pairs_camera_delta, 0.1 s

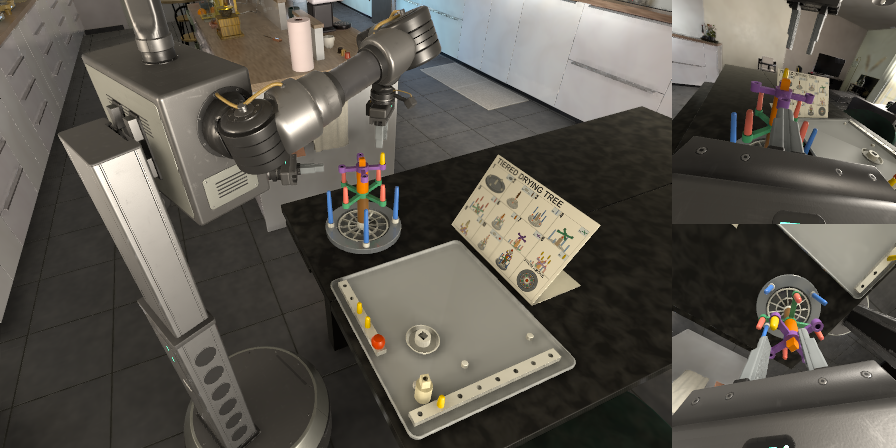R 135 -251 1230, 4 76 65, -33 62 -71, 40. L -50 -177 1303, 100 -6 1, 5 64 -77, 0. Base. Camera 1753, -5 -77 -64

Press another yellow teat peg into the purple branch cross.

R: position x=-8 y=+14 z=-38 rotation rx=-0.5 ry=-0.9 rz=-0.5 | L: position x=-14 y=+19 z=+14 rotation rx=+0.1 ry=+0.0 rz=-0.1 grip=+1 | base forward=+0 left=+0 turn_left=+0.0
